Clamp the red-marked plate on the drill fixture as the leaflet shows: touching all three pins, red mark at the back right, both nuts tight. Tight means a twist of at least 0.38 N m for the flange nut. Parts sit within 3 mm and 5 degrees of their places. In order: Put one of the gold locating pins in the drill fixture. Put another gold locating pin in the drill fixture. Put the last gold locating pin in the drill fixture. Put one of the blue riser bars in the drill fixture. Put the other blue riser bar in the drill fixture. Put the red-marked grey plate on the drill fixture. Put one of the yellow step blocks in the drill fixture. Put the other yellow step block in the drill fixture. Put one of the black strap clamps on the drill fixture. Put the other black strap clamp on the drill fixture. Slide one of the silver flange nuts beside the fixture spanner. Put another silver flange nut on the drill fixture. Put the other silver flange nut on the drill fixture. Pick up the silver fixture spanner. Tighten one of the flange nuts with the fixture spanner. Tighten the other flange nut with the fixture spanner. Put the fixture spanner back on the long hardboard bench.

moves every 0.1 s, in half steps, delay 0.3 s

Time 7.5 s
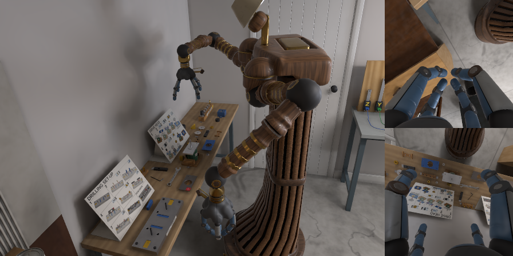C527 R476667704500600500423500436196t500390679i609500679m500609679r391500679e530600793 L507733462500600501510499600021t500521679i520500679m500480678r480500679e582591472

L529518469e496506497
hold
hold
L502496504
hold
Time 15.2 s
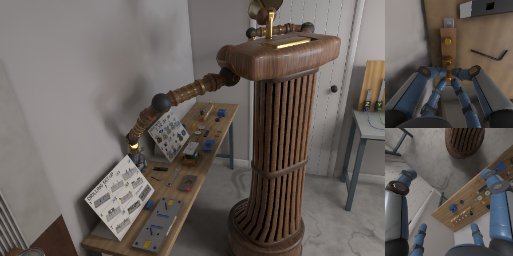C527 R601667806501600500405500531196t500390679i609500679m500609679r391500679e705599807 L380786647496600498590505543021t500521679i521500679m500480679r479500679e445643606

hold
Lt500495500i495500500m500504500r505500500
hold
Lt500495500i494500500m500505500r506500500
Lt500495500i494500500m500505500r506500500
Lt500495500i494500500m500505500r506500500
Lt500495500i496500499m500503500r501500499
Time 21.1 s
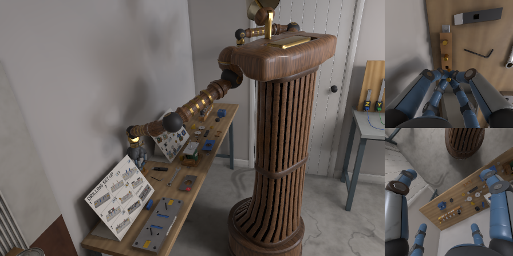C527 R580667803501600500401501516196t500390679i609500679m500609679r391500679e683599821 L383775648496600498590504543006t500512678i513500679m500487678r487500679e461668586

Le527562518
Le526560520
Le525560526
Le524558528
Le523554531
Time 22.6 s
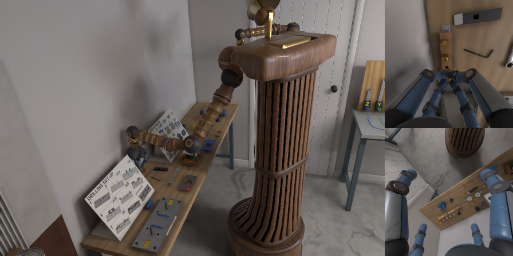C527 R580667803501600500401501516196t500390679i609500679m500609679r391500679e683599821 L383775648496600499590504543006t500512678i513500679m500487678r487500679e481710606

L502496499e508522546
Le508520546
Le507518544
Le504516543
Lt500488493m500520487r521498487e504514543
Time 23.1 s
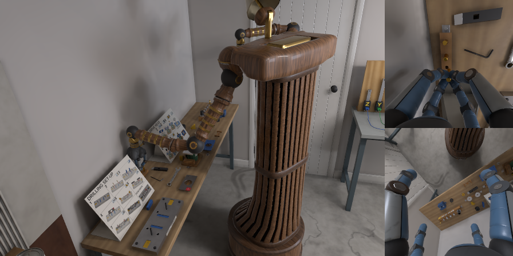C527 R580667803501600500401501516196t500390679i609500679m500609679r391500679e683599821 L383775648496600499590504543006t500512678i513500679m500487678r487500679e486719621

Le503512541
Le503510541
Le503508537
L503498501
hold
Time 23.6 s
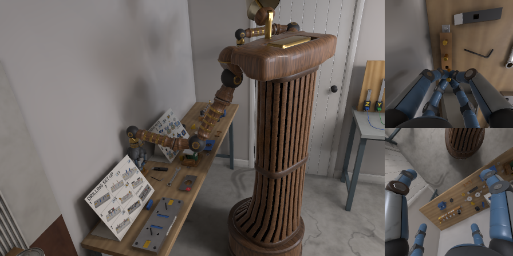C527 R580667803501600500401501516196t500390679i609500679m500609679r391500679e683599821 L383775648496600499590505542006t500512678i513500679m500487678r487500679e487723630

hold
Le499500512
Le499504525
Le500504531
Le500504534
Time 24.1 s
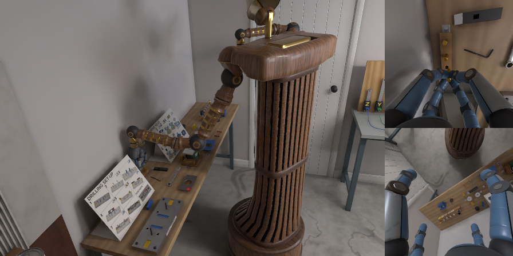C527 R580667803501600500401501516196t500390679i609500679m500609679r391500679e683599821 L383775648496600498590505543006t500513678i513500679m500487678r487500679e488724634

Le500502534
Le499502532
Le499502532
Le499502532
Le499500532
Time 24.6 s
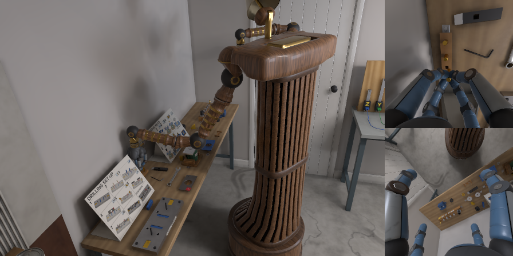C527 R580667803501600500401501516196t500390679i609500679m500609679r391500679e683599821 L383775648496600498590505543006t500513678i513500679m500487678r487500679e488725642

Le498498530
Le498498530
L502498499e497498533
Le497496533
Le497496533
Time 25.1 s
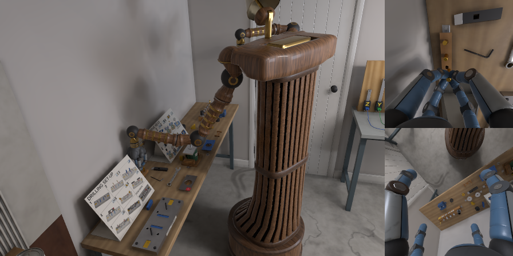C527 R580667803501600500401501516196t500390679i609500679m500609679r391500679e683599821 L383775648495600498590505542006t500513678i513500679m500487678r487500679e488726652

Le497494533
Le497494533
Le495492534
Le495492534
Le495492534
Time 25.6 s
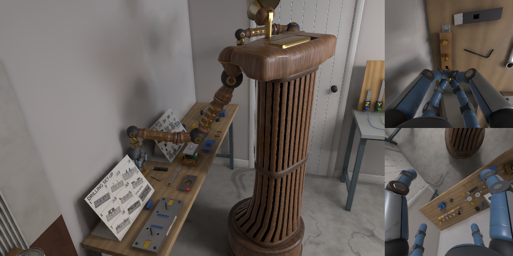C527 R580667803501600500401501516196t500390679i609500679m500609679r391500679e683599821 L383775648495600498590505542006t500513678i513500679m500487678r487500679e488725661

Le493490535
Le494488537
Le492486538
Le492486538
Le491484539
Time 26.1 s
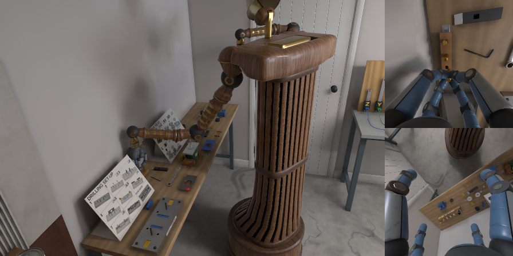C527 R580667803501600500401501516196t500390679i609500679m500609679r391500679e683599821 L383775648495600498590505542006t500513678i513500679m500487678r487500679e487723668

Le491482539
Le489480540
Le489478540
Le487476540
Le487474540
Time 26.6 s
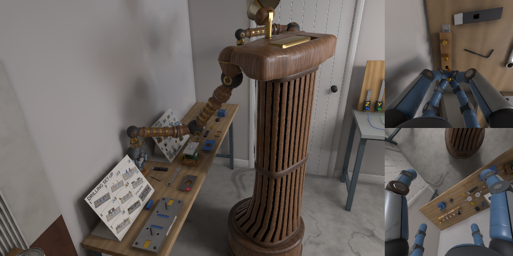C527 R580667803501600500401501516196t500390679i609500679m500609679r391500679e683599821 L383775648495600498590505542006t500513678i513500679m500487678r487500679e485718680

Le485472541
Le485470541
Le484468540
Le483464540
Le482462539
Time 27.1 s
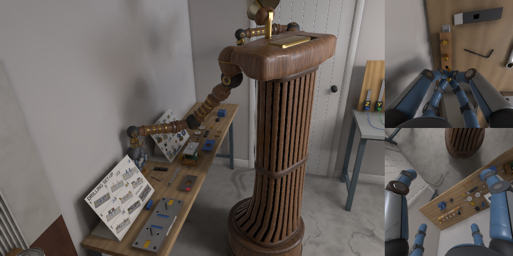C527 R580667803501600500401501516196t500390679i609500679m500609679r391500679e683599821 L383775648495600499590505542006t500513678i513500679m500487678r487500679e481711691

Le481460537
Le480458535
Le479454533
Le478452532
L512494494e487464527
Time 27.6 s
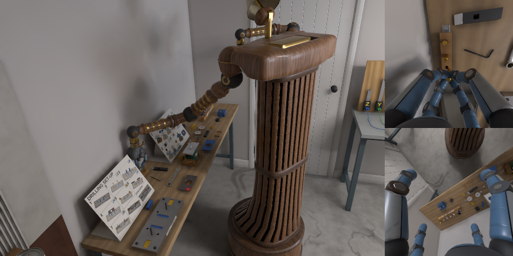C527 R580667803501600500401501516196t500390679i609500679m500609679r391500679e683599821 L383775648495600499590505542006t500513678i513500679m500487678r487500679e476701701

L535490484499502498500e506490520
L557484475499506498500e522510516
L571482468499506498500
L580480463500506496500
L582480462502508495500
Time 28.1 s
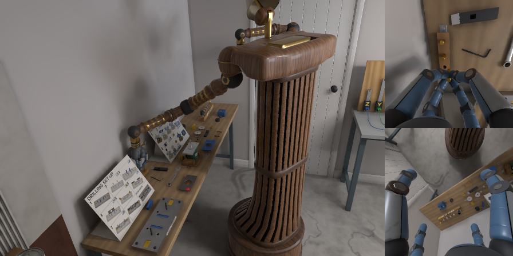C527 R580667804501600500401501516196t500390679i609500679m500609679r391500679e683599821 L386774647495600498591505542006t500513678i513500679m500487678r487500679e474694707

L584484461500508496500e530522505
L580486459501508497500e525516505
L574494460502508495500e513506504
L559506462502506495500e505508497
L539512471
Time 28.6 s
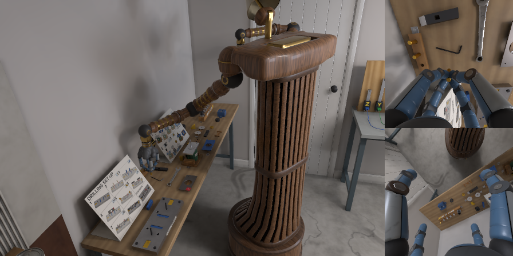C527 R581667803501600500401501516196t500390679i609500679m500609679r391500679e683599821 L408769637497600499594503535006t500513678i513500679m500487678r487500679e484701711

L517506485
L504500495
Li480498488m499520487
hold
hold
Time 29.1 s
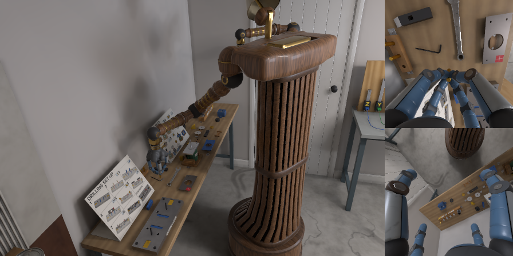C527 R581667803500600500401500516196t500390679i609500679m500609679r391500679e683599821 L421770629499600500595501531006t500513678i513500679m500487678r487500679e487703710

hold
L501500497
hold
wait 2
L501498497
L498498496
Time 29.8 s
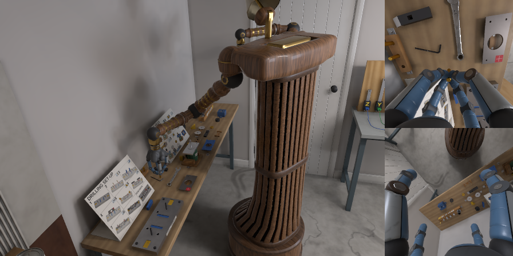C527 R580667803500600500401500516196t500390679i609500679m500609679r391500679e683599821 L421770629500600500595500531006t500512678i513500679m500487678r487500679e487704710

L496498493
L493498490500502500500
L488498486
L485498481
L485498476
L481498472501502502500
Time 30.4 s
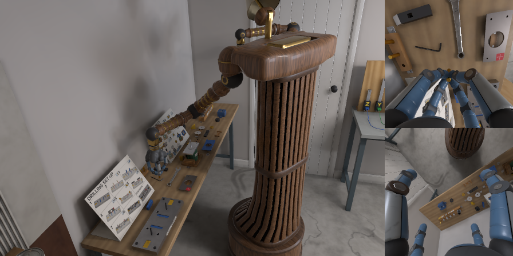C527 R581667804500600500401500516196t500390679i609500679m500609679r391500679e683599821 L420770628500600500595500530006t500512678i513500679m500487678r487500679e485703709

L479498468
L477498465499502503500
L474496459
L474494455500502500500
L474494450501502502500
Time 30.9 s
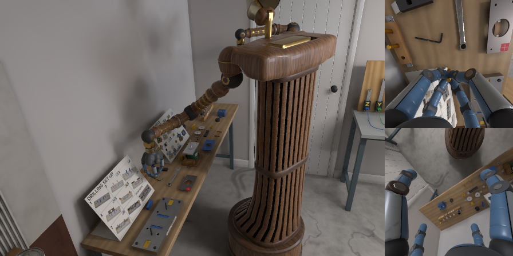C527 R580667803500600500401500516196t500390679i609500679m500609679r391500679e683599821 L414770619499600500596501529006t500512678i513500679m500487678r487500679e478703701

L477496447499502503500
L477496442499504503500
L478494439
L480494436499502503500
L481494433497502504500
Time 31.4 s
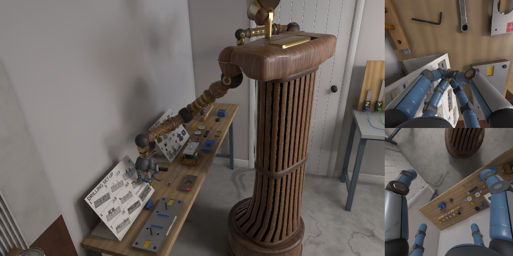C527 R580667803500600500401500516196t500390679i609500679m500609679r391500679e683599821 L407769607499600500596501527006t500512678i513500679m500487678r487500679e471702691

L487494430499504503500e480500443
L490494429499504503500e482500439
L493494425e483498441
L495494426499502503500e485498440
L500494426499502503500e488498441
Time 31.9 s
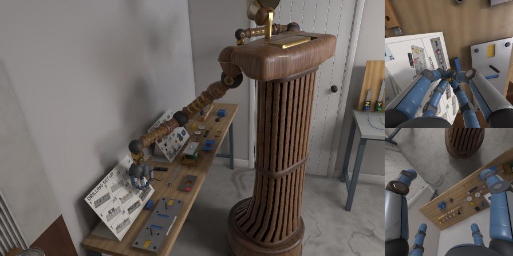C527 R580667803500600500401500516196t500390679i609500679m500609679r391500679e683599821 L401768586498600500597502524006t500512678i513500679m500487678r487500679e461700672

L503496427499502503500e490498442
L507496427500504504500e493498443
L511496429i480500488r521497487e497498445
L513496430499502503500e501500445
L517498433
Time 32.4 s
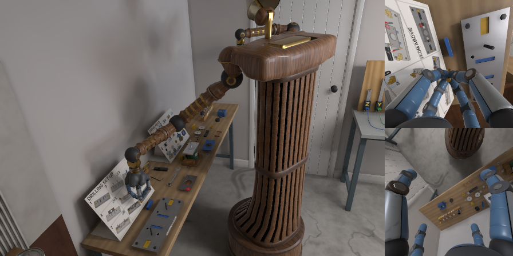C527 R580667803500600500401500516196t500390679i609500679m500609679r391500679e683599821 L400768567498600500598503522006t500512678i513500679m500487678r487500679e458699657

L519500436499502503500
L519498441
L520498447e508504460
L520498451498502501500
L522502455
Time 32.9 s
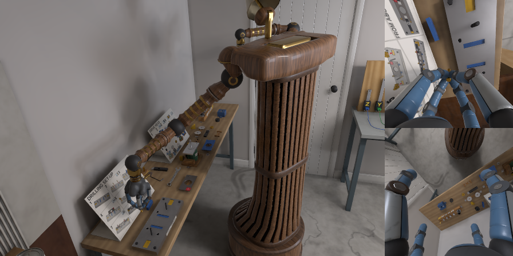C527 R580667803500600500401500516196t500390679i609500679m500609679r391500679e683599821 L405768547496600500598504520006t500513678i513500679m500487678r487500679e457697638

L518500461
L517500468499500503500
L516498474
L512498480e510504484
L511498486
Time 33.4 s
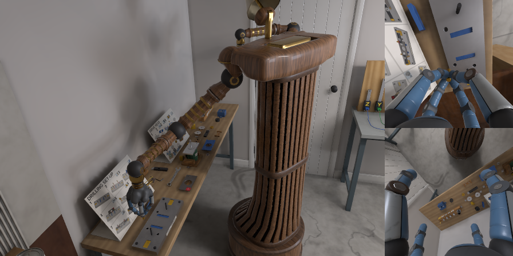C527 R580667803500600500401500516196t500390679i609500679m500609679r391500679e683599821 L409768536496600500598504519006t500512678i513500679m500487678r487500679e459698630

L507498492
hold
hold
hold
hold
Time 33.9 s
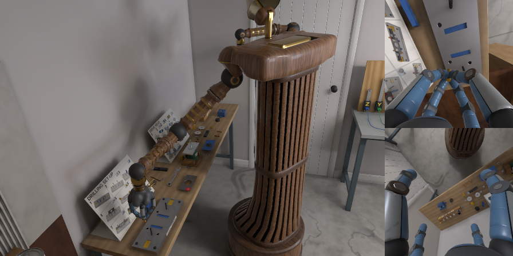C527 R580667803501600500401500516196t500390679i609500679m500609679r391500679e683599821 L411768532495600499598505519006t500512678i513500679m500487678r487500679e460698626

hold
L504498500
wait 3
L503518501
L503538501500502500500
L504546500
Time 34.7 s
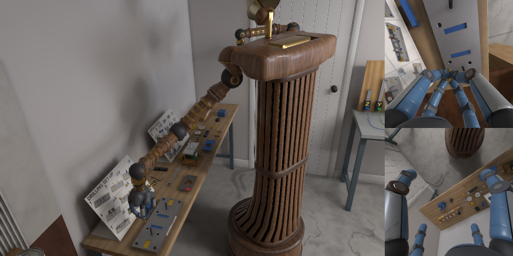C527 R580667803501600500401501516196t500390679i609500679m500609679r391500679e683599821 L411768532495600499598505519006t500513678i513500679m500487678r487500679e460698626

L504540500
L504524498
hold
hold
L503496501
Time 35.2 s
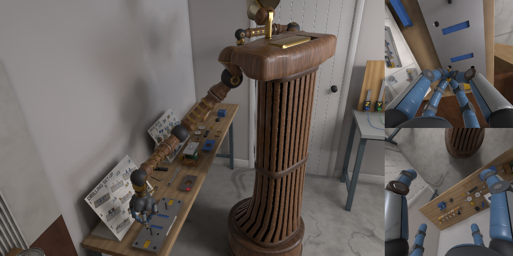C527 R580667803501600500401501516196t500390679i609500679m500609679r391500679e683599821 L411779533495600499598505518006t500513678i513500679m500487678r487500679e463700625

hold
hold
hold
L502500499502500499500
L503500501503500496500t499488493i480498488m500521487r521498487
L504500500502500495500
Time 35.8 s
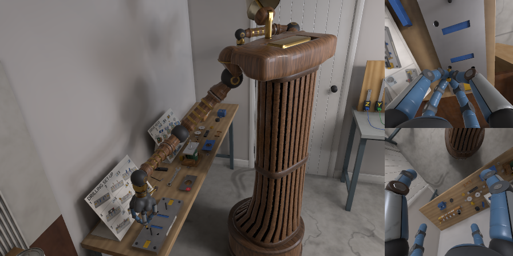C527 R580667803501600500401501516196t500390679i609500679m500609679r391500679e683599821 L411779533495600499598505518006t500512678i513500679m500487678r487500679e463701625

L504502500503500496500
L504506500
L503508501
L503508501
L502508499
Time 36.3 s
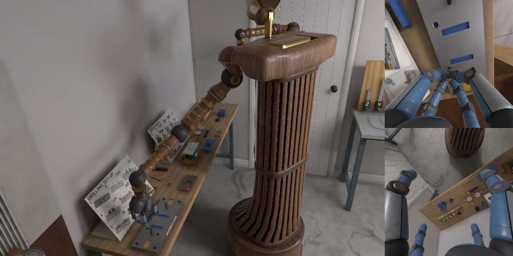C527 R580667803501600500401501516196t500390679i609500679m500609679r391500679e683599821 L412780533498600501598502518006t500512678i513500679m500487678r487500679e463699622

L502508499
L502508499
L502508499
L503508501
L503508501
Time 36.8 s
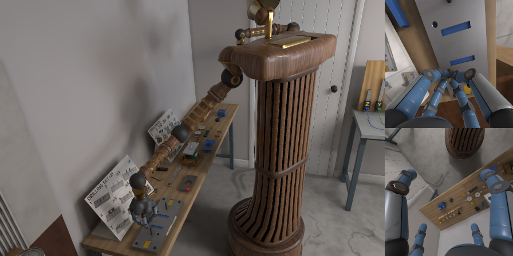C527 R580667803501600500401501516196t500390679i609500679m500609679r391500679e683599821 L412783533498600501598501518006t500512678i513500679m500487678r487500679e463700622

L502508499
hold
hold
hold
Lt500494497i490499494m500511494r511499494
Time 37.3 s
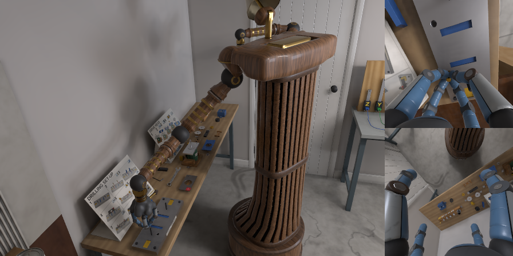C527 R580667803501600500401501516196t500390679i609500679m500609679r391500679e683599821 L412786533498600501598501518006t500512678i513500679m500487678r487500679e464700621

Lt500500501i499500500m500501500r501500500
L502500499500500500500t500501500i501500500m500499500r499500500
Lt500501500i501500500m500498500r498500500
Lt500502499i502500499m500498499r498500499
Lt500503499i503500499m500497499r498500499
Lt500506500i506500500m500495500r494499500
Lt500504500r495500500
hold
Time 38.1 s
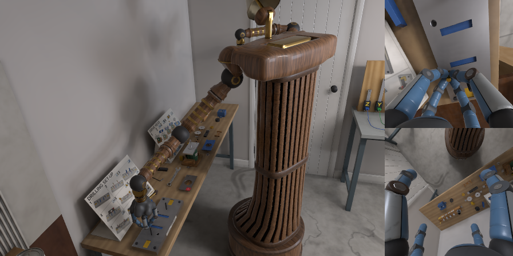C527 R580667803501600500401501516196t500390679i609500679m500609679r391500679e683599821 L411786533498600501598501518011t500515679i515500679m500484679r485501679e464700621

Li501500500r499500500
L504492500t500501501
L503468501
L504440507e484492522
L508426532500498500500e483500549
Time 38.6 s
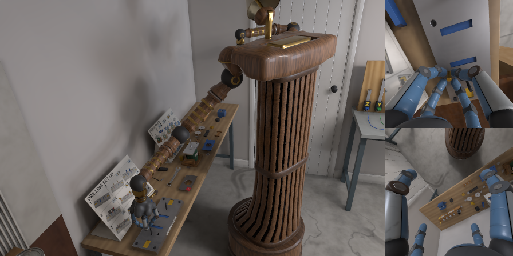C527 R580667803501600500401501516196t500390679i609500679m500609679r391500679e683599821 L411786533498600501598501518020t500520678i521500679m500480679r480500679e464700621

L515428560500496500500e492514572
L519438580502494499500e502522582
L520448591503494501500e507522584
L521456593503496501500
L523456592502496499500
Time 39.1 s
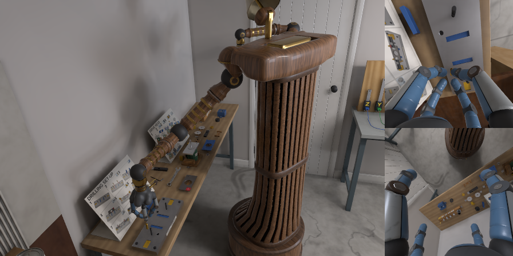C527 R580667803501600500401501516196t500390679i609500679m500609679r391500679e683599821 L413771540497600500598502519022t500521679i520500679m500479679r480500679e462702632

L523458592504494498500
L519456594504494500500e507500582
L517458595504494500500e487472601
L515462598504494500500e477448613
L506472603504494498500e476432618
